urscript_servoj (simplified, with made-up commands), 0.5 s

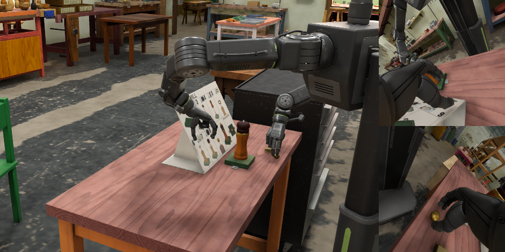R joints 56 34 -99 93 99 -48 -76, 353 -52 29, 0 0 -100, -51 86 1, 37, tips 13 14 105, 20 64 105, 5 64 106, -9 34 56, -18 33 50. L joints 89 66 -122 92 137 -66 -109, 384 300 152, -10 -8 -99, 38 92 -11, 50, tips 12 -8 105, 20 -70 105, 5 -71 105, -8 -34 56, -18 -33 51. Torso joints 875. Base. Camera -707 1139 690, 77 -54 -34, -57 -82 4
right: servoj([0.9859, 0.6016, -1.7341, 1.6202, 1.7229, -0.8399, -1.3258])
right: rq_move(138)
right: set_thumb([0.013, 0.014, 0.105])
right: set_index([0.020, 0.064, 0.105])
right: set_middle([0.005, 0.064, 0.106])
right: set_ring([-0.009, 0.034, 0.056])
right: set_little([-0.018, 0.033, 0.050])
left: servoj([1.5534, 1.1549, -2.1327, 1.6105, 2.3861, -1.1582, -1.9068])
left: rq_move(98)
left: set_thumb([0.012, -0.008, 0.105])
left: set_index([0.020, -0.070, 0.105])
left: set_middle([0.005, -0.071, 0.105])
left: set_ring([-0.008, -0.034, 0.056])
left: set_little([-0.018, -0.033, 0.051])
set_torso([0.875])
set_base([0.000, 0.000, 0.0000])

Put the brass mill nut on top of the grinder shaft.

right: servoj([0.9564, 0.5856, -1.7311, 1.5759, 1.7245, -0.8284, -1.3610])
right: rq_move(195)
right: set_thumb([0.013, 0.023, 0.105])
right: set_index([0.020, 0.055, 0.105])
right: set_middle([0.005, 0.052, 0.106])
left: rq_move(96)
left: set_thumb([0.013, -0.008, 0.105])
left: set_index([0.020, -0.070, 0.106])
left: set_ring([-0.008, -0.033, 0.055])
set_base([0.000, 0.000, 0.0002])
